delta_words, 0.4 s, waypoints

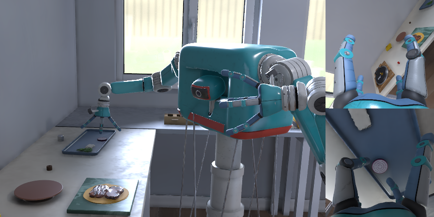R -306 512 1849, -9 99 -6, -16 4 99, 53, tips 0 -36 121, 95 0 109, 0 31 114, -96 0 109. L 164 173 902, -95 15 28, 30 11 95, 126, tips 0 73 123, 73 0 123, 0 -73 123, -73 0 123. Base. Camera 569, 0 21 98, 100 -2 0

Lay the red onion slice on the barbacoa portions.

R right 2 down 14 away 8 tipaway 3 ccw 6 tipright 5 open 3t500501495i501500499m500504501r498500498 L right 0 B500500500
